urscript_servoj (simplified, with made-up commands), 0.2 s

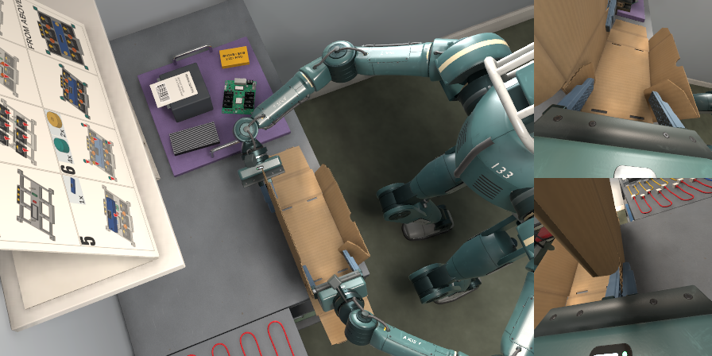R joints 70 32 -75 54 -39 72 -87, 579 -102 868, -7 91 -42, 100 6 -4, 3. L joints 68 47 -79 90 -52 49 -69, 503 76 861, 5 -86 -51, -100 -5 -1, 97. Torso joints 306. Base. Camera 688 388 2301, -7 -37 -93, -95 30 -4
right: servoj([1.2277, 0.5625, -1.3161, 0.9449, -0.6873, 1.2623, -1.5140])
right: rq_move(249)
left: servoj([1.1812, 0.8207, -1.3776, 1.5755, -0.8990, 0.8485, -1.1980])
left: rq_move(29)
set_torso([0.306])
set_base([0.000, 0.000, 0.0000])

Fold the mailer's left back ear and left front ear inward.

right: servoj([1.2247, 0.5609, -1.3164, 0.9470, -0.6884, 1.2594, -1.5189])
right: rq_move(255)
left: servoj([1.1820, 0.8195, -1.3825, 1.5933, -0.9084, 0.8344, -1.1815])
left: rq_move(8)
set_base([0.000, 0.000, -0.0001])
